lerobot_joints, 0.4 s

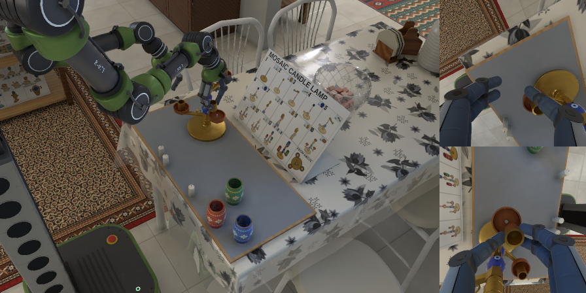R joints -28 20 72 -18 -64 -161, 570 -8 972, -11 -17 -98, -98 -17 14, 18, tips 0 -18 145, 12 18 146, -12 16 146. L joints 4 -3 91 26 -57 136, 501 208 920, 0 0 -100, 85 -52 0, 35, tips 0 27 145, 12 -25 147, -12 -26 147. Torso joints 825. Base. Camera -28 -922 1892, 40 57 -72, 84 -54 3
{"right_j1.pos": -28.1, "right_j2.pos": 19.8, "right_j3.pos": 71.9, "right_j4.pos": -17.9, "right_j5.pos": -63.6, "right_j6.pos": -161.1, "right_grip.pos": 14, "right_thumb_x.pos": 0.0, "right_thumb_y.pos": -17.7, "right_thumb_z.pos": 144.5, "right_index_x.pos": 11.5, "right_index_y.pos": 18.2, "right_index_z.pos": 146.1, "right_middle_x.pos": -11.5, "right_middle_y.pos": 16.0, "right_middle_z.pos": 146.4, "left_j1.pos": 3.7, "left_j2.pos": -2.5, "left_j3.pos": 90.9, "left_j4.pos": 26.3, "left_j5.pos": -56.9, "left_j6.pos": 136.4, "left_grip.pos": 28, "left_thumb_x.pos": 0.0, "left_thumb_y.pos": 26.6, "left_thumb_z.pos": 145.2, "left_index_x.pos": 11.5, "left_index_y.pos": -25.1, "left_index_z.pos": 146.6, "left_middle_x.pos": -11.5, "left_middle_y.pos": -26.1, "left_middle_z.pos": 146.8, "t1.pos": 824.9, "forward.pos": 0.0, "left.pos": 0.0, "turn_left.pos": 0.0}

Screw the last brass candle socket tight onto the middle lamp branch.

{"right_j1.pos": -28.1, "right_j2.pos": 19.7, "right_j3.pos": 72.2, "right_j4.pos": -18.0, "right_j5.pos": -63.6, "right_j6.pos": -161.1, "right_grip.pos": 3, "right_thumb_x.pos": 0.0, "right_thumb_y.pos": -5.4, "right_thumb_z.pos": 139.5, "right_index_x.pos": 11.5, "right_index_y.pos": 7.4, "right_index_z.pos": 142.3, "right_middle_x.pos": -11.5, "right_middle_y.pos": 5.8, "right_middle_z.pos": 142.1, "left_j1.pos": 3.6, "left_j2.pos": -2.6, "left_j3.pos": 91.1, "left_j4.pos": 26.3, "left_j5.pos": -56.9, "left_j6.pos": 136.4, "left_grip.pos": 28, "left_thumb_x.pos": 0.0, "left_thumb_y.pos": 27.2, "left_thumb_z.pos": 145.1, "left_index_x.pos": 11.5, "left_index_y.pos": -25.4, "left_index_z.pos": 146.7, "left_middle_x.pos": -11.5, "left_middle_y.pos": -26.0, "left_middle_z.pos": 146.9, "t1.pos": 824.9, "forward.pos": 0.8, "left.pos": 0.1, "turn_left.pos": 0.0}
